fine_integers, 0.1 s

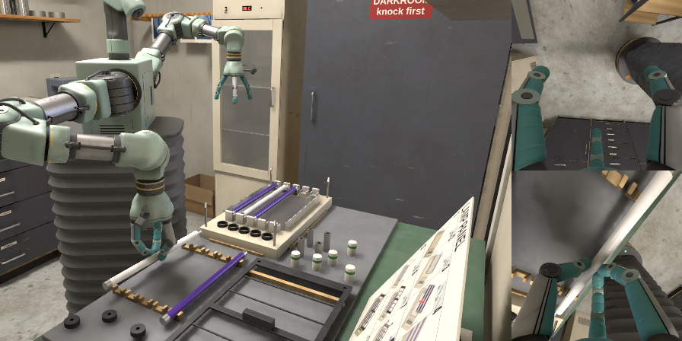R 172 -482 903, 0 0 -100, -82 57 0, 8, tips 0 -18 145, 2 7 145, -8 7 142. L 394 376 1141, 0 0 -100, 0 -100 0, 142, tips 0 82 147, 71 -41 147, -71 -41 147. Base. Camera 308 -1301 1359, 10 95 -30, 99 -10 2
17228,-48235,90300,-14504,27833,-5,799,0,-1785,14525,194,748,14470,-773,697,14207,39367,37604,114121,31416,2,-35,14210,0,8201,14657,7110,-4105,14652,-7110,-4102,14653,0,0,0

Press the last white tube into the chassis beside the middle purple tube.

17580,-47961,95175,-14472,27849,19,2548,0,1087,12749,-2714,-1568,11241,1791,-1015,11942,39330,37629,114120,31412,0,-22,14210,0,8202,14656,7110,-4105,14652,-7111,-4103,14652,1,-1,-2
